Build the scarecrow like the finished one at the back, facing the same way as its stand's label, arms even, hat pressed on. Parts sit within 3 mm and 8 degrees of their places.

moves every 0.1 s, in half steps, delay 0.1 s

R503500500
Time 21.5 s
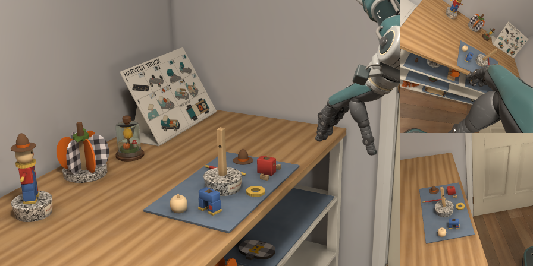C521 R566613531499600500433500574096t515488623i521606624m504606625r487607622l472604602e597549592

B503498503
B510493510
B520487520
B530480529
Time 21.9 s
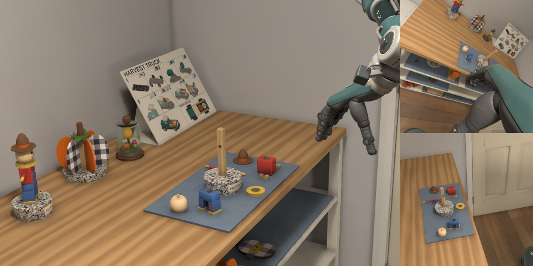C521 R566613533499600500431500572096t515488623i521606624m504606625r487607622l472604602e595549595

B538474538
B545470545
R500500503 B551467550
B554466553
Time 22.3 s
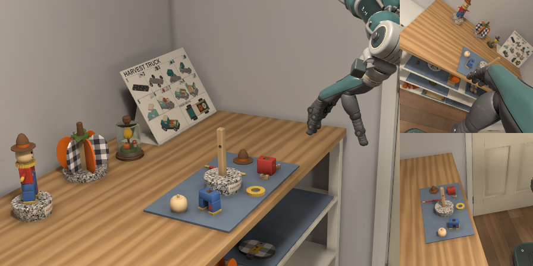C521 R563613545499600499422500563096t515488623i521606624m504606625r487607622l472604602e583549610

B555465554
B555466554
B552468551
B547470547
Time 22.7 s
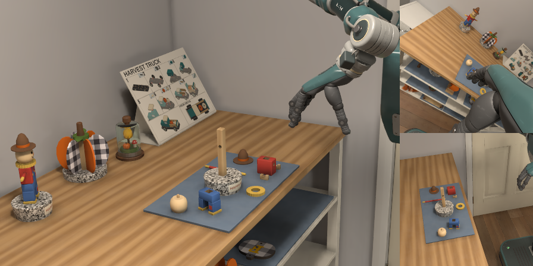C521 R556613560499600499413500549096t515488623i521606624m504606625r487607622l472604602e566549626

B540474540
B533478533
B524484524
B514490514
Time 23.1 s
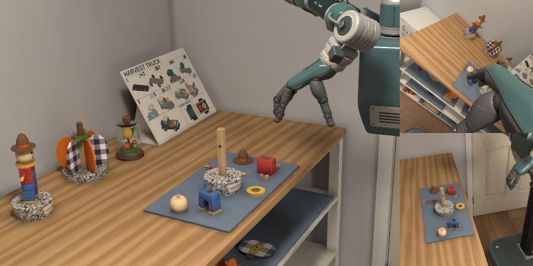C521 R550613568500600499408500540096t515488623i521606624m504606625r487607622l472604602e554549635

hold
hold
hold
hold
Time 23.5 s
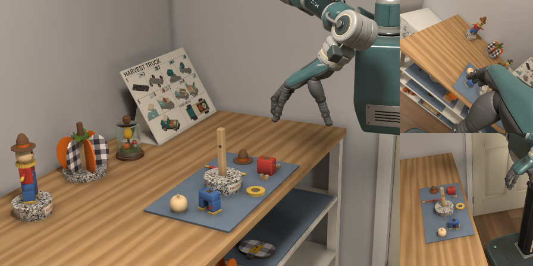C521 R551613568499600499408500540096t515488623i521606624m504606625r487607622l472604602e553549635

hold
hold
hold
hold
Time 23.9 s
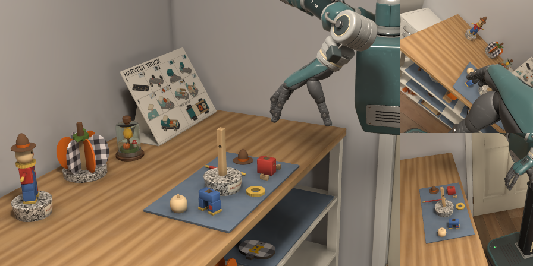C521 R550613568500600499408500540096t515488623i521606624m504606625r487607622l472604602e553549636

hold
hold
Ri501500500r500487501l500497502
Ri502500500m501500500r500460494l502476507
Ri502500500m502500500r502439468l506444494
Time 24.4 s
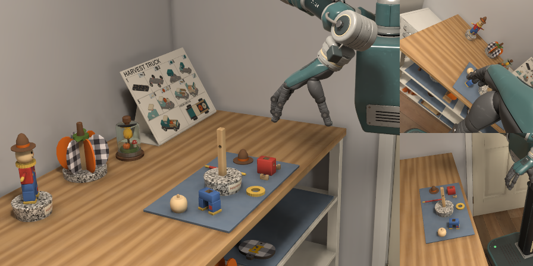C521 R550613568500600499408500540096t515488623i522605624m504606625r487598622l472602604e553549636

Rm502500500r503450451l507439465
Rr502476453l504463454
Rr501496474l501491465
Rr500500491l500500488
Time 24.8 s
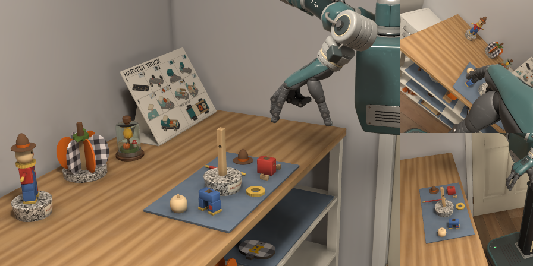C521 R550613568500600499408500540096t515488623i523606624m506606625r490540571l478538569e553549636

R502500501t500501500i500497501m500499500r500500498l501501495
R497508507t500506501i500490501m500493500e504492508
R488518518t500511501i500486501m500488500e512480517
R475532534t500514501i501488500m500488500e522468527
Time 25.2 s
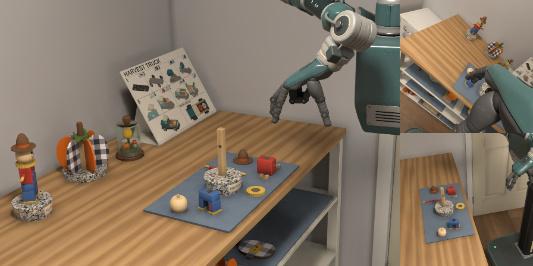C521 R549615569500600499408500540094t515492624i523598626m506602625r490540567l479539560e554547638

R466544549t500506500i501496500m500490500e522466536
R457554560497502500500t500505500i500498500m500495500e505488548
R453560568493506502500t500508500i500496500m500497500r500500499l500500499e481522562
R451564571488510506500t500502500i500501500e458564582
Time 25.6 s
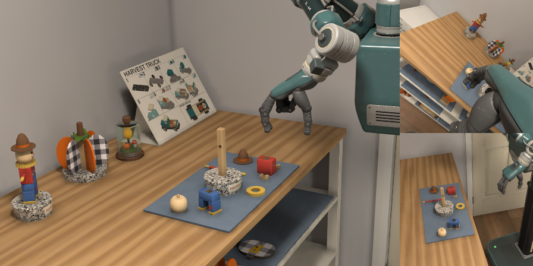C521 R541625580499600498409500541073t515502624i524590626m506590625r490540566l479539560e555545648

R451566571483512509500i500501500e448598597
R451568571481514511500t500498500i500501500e453620603
R452568569480516512500e469630606
R452568569482516513500r500500501e491610595
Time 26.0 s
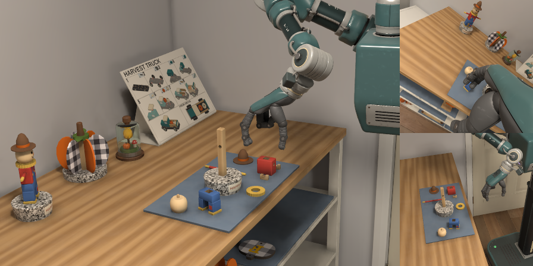C521 R529639595493599486413501549071t515504624i524590626m506590625r490540566l479539559e546569669

R452568569482516513500
R452566567482516513500e519570582
R450566565482516513500e528600587
R450568565483516515500
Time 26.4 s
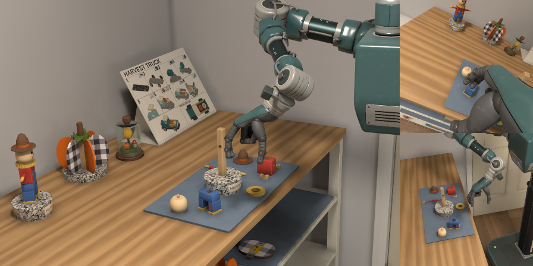C521 R518654610481595473419501559071t515504624i524590626m506590625r490540566l479539559e549587688

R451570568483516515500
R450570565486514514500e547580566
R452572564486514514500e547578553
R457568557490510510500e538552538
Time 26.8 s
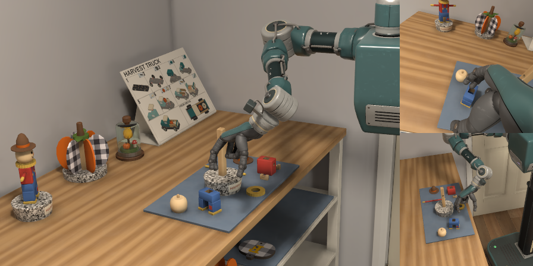C521 R506669625469589466426500567071t515504624i524590626m506590625r490540566l479539559e558604701

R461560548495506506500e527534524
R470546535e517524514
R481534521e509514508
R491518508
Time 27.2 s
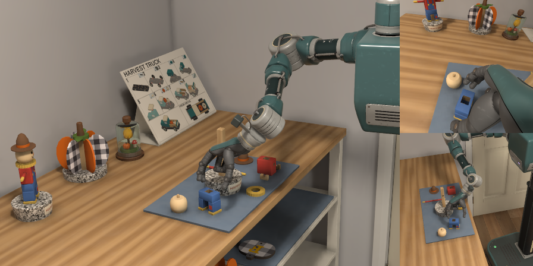C521 R498681635464586463429500570071t515504624i524590626m506590625r490540566l479539559e562610705

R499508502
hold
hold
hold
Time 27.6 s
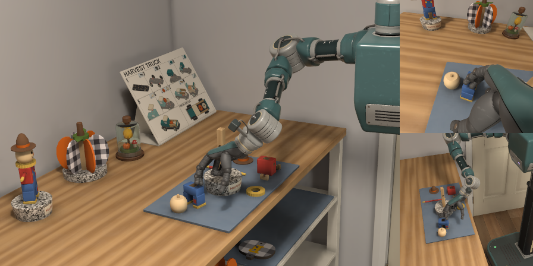C521 R498682636464586464429500570071t515504624i524590626m506590625r490540566l479539559e562610705

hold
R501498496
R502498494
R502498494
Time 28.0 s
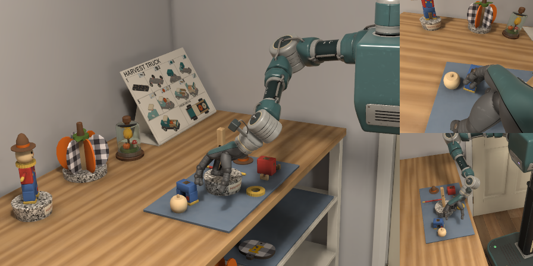C521 R498682635464586464429500570071t515504624i524590626m506590625r490540566l479539559e562610705

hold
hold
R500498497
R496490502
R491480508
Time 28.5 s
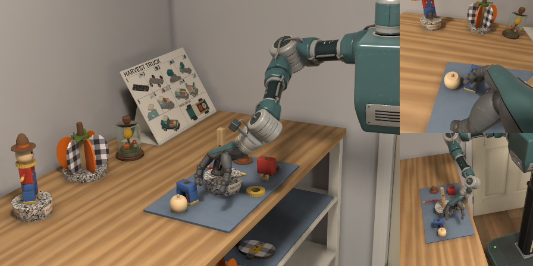C521 R498682635464586464429500570071t515504624i524590626m506590625r490540566l479539559e562610705

R478478524
R464482538499500502500e513476518
R453488549499502502500e512480514
R446496554e512484514
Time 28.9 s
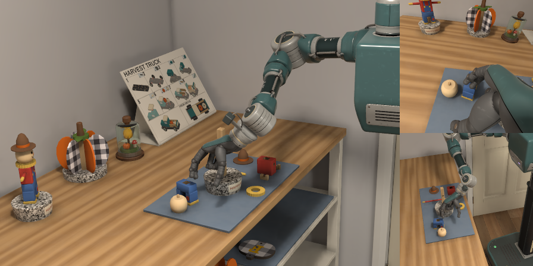C521 R492678642464585463429500570071t515504624i524590626m506590625r490540566l479539559e564606708

R450504550500502500500e508492509
R462512541e505502504
R477516525e503506503
R488518511
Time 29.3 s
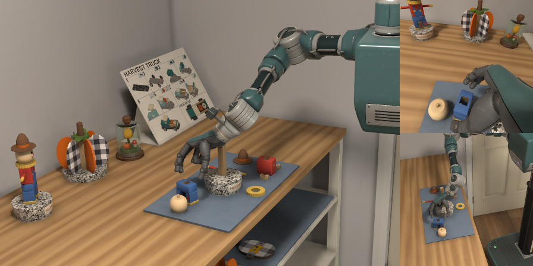C521 R482680652463586463430500571071t515504624i524590626m506590625r490540566l479539559e565605709

R496512502
hold
hold
hold
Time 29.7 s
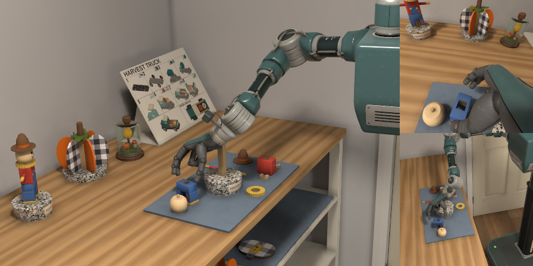C521 R481682653463585463430500571071t515504624i524590626m506590625r490540566l479539559e565606709

R503516497
R501532496t500503500i500498500m500497500
R501538496t500509500i500492500m500492500
R501532496t500512500i500489500m500488500e495516491
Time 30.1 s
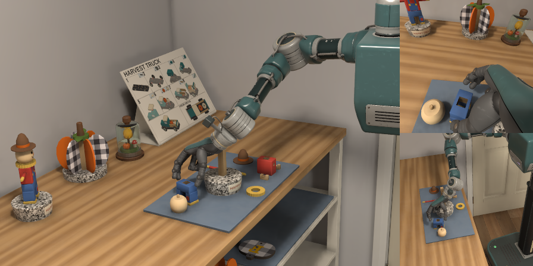C521 R481687653463586463430500571065t515507624i524587626m506586625r490540566l479539559e565610708

R503518497t500510500i500489500m500490500e497506495
R501506498t500505500i500498500m500498500r500500499e498506496
Rt500511499i499497500m500496499r500500497l500500498
Rt501520497i499493499m500492498l501500497
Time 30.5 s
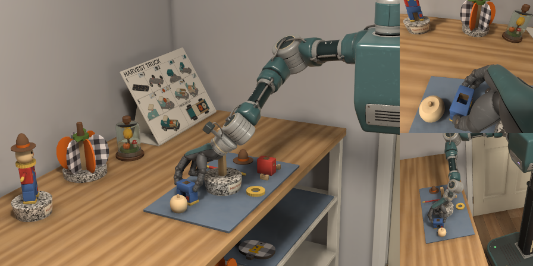C521 R481690653463585463430500571051t515514625i524580626m506580625r490540565l479539559e565611707

R501498498t501520497i499491499m500491498r500500497
R503484497t501522496i499488498m500488497r500500497l501501497
R508466493m500487497r500500497
R520444485r500500497l500500498e502466510
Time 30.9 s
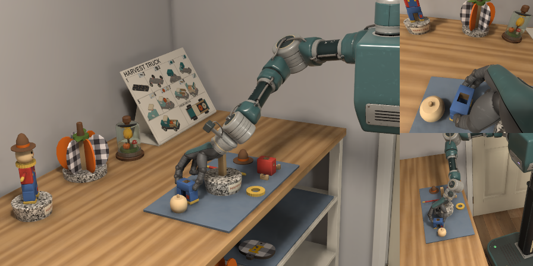C521 R481686652463585464430500571049t515515624i523579625m506579625r490540561l479540555e565610708

R534430476r500500497l500500498e506460512
R544424471e507458511
R549430470r500501498l500501498e512462514
R544442477500492500500e516466515
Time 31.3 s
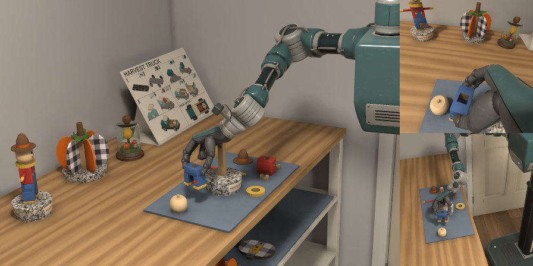C521 R490671647463585464430500571049t515515625i523579625m507579625r490540559l479540553e567601711

R534458483501482498500
R526468490501472498500r500501498l500501499
R522472492500466500500
R521474496500464500500
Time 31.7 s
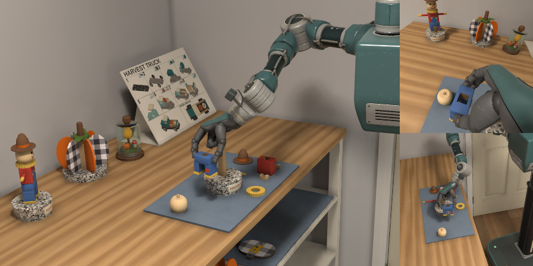C521 R496664645470586458418500557049t515515625i523579625m507579625r490541557l478541551e573595716

R520476498500462500500r499502499e533464519
R518474497500462500500
R517474498500462500500
R517474501500462500500
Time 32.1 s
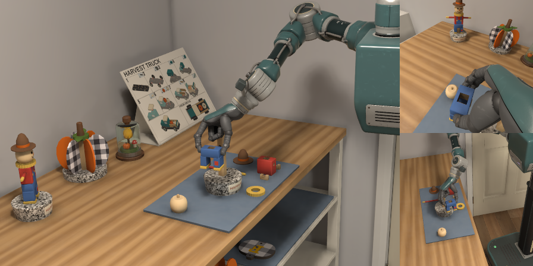C521 R501659644483586452405500532049t515515625i523579625m507579625r490543556l478542551e580587719

R517474504500464500500
R516474505500464500500
R516476505500464500500e508428486
R513480503498470499500e498428478
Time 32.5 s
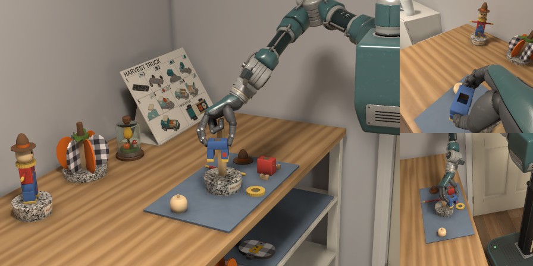C521 R505653646497586449400500506049t515515625i523579625m507579625r490543556l478542551e583574719

R506484502500478500500e493438474
R497488497502484504500e508516509
R502488501502484501500e538598548
R514486514501476498500e547604550
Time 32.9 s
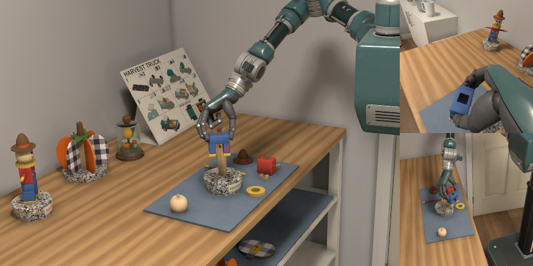C521 R505650646503586449400499492049t515515625i523579625m507579625r490543556l478542551e586577721

R518478519500466500500
R511474512500462500500
R508478509500460500500
R507480513500460500500
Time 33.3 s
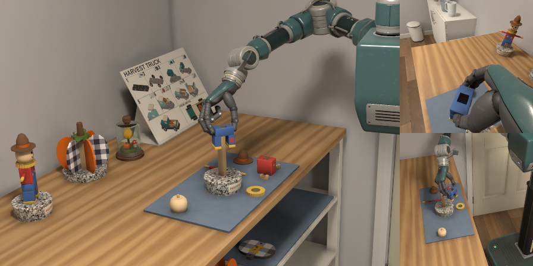C521 R508646651517586452406500466049t515515625i523579625m507579625r490543556l478542551e591589725

R507480521500462500500
R505480522500462500500e488514496
R504480521500462500500
R499482520500462500500
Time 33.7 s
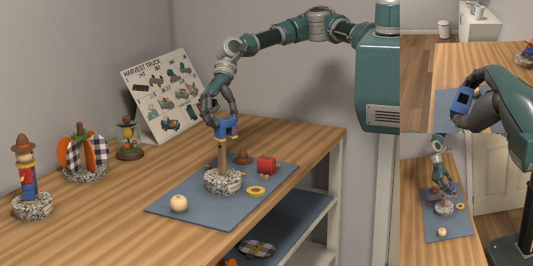C521 R510642656530586459419500441049t515515625i523579625m507579625r490543556l478542551e588593724

R499484520500462500500
R500486523500462500500
R500484526499464502500
R497486529500468500500t502523496i500490499m499489498
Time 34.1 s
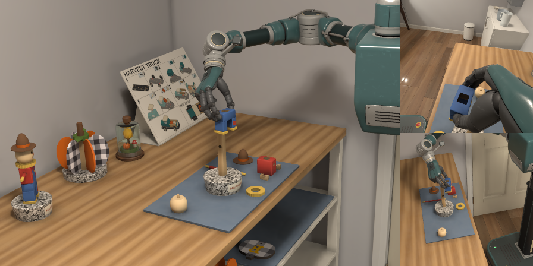C521 R510639662539586468438499422049t515515625i523579625m507579625r490543556l478542551e582595721

R497488533502474501500e474494484
R495494532502484501500
R496500527
R499504517
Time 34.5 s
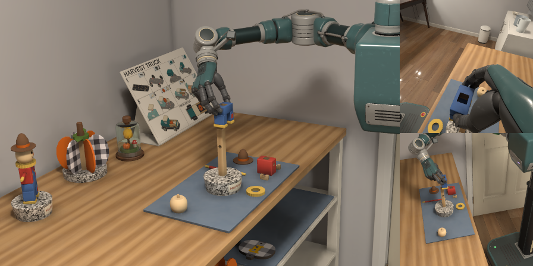C521 R509637669543586473449499414049t515516625i524579625m506579625r490543556l478542551e578595719

hold
hold
hold
R494506498503498500500
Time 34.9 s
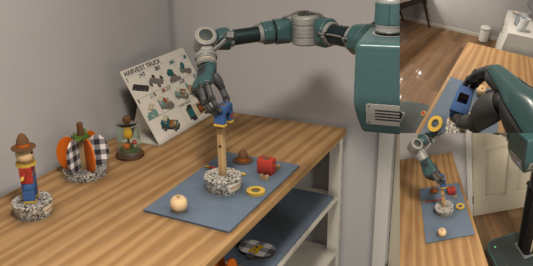C521 R509638670543586473449499414049t515516625i524579625m506579625r490543556l478542551e578595719

R487514500504498501500
R490520500
R496520499
R501524498
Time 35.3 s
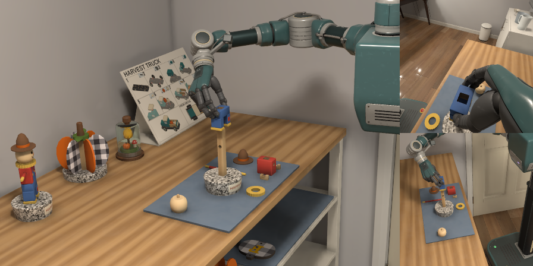C521 R507641671543587475449500414049t515516625i524579625m506579625r490543556l478542551e576596718

R503528497
R503534497
R501536496
R501538496e495512496
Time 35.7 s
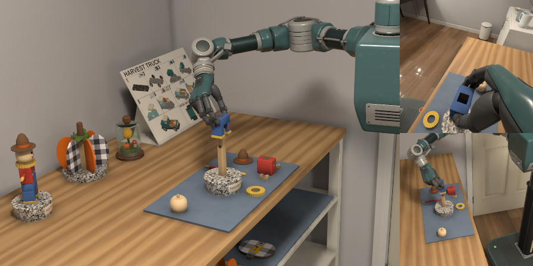C521 R507649671543587475449500414049t515516625i524579625m506579625r490543556l478542551e576600717

R501540496
R503552497
R503564497
R503574497
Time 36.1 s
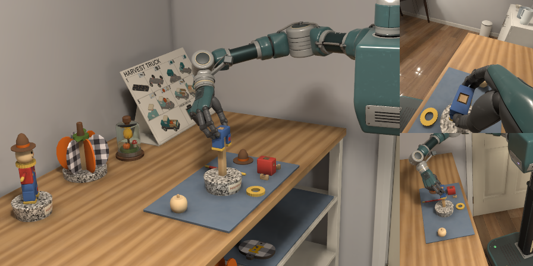C521 R507660671543587475449500414049t515516625i524579625m506579625r490543556l478542551e575605716

R503574497e490534487
R503568497
R503558497t502517497i500492499m499491498
R503542497t500506500i500497500m500497500
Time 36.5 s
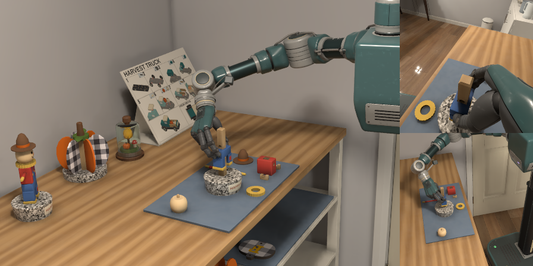C521 R507675671543587475449500414049t515515625i524579625m506579625r490543556l478542551e573612714

R503528497t500499500i500501500m500501500
Rt500499500i500501500
Rt500499500i500502500m500502500
R503500497t500498500i500503500m500503500
